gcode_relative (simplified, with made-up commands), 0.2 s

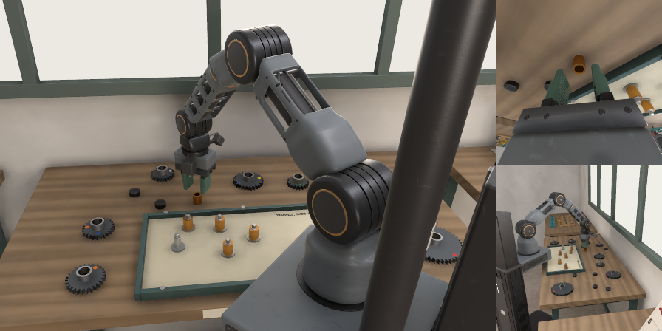R 548 -158 59, 0 0 -100, -97 -23 0, 40. Base. Camera -138 577 710, 50 -70 -51, -81 -59 2

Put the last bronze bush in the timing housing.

G91 G1 X0.7 Y0.7 Z-18.3
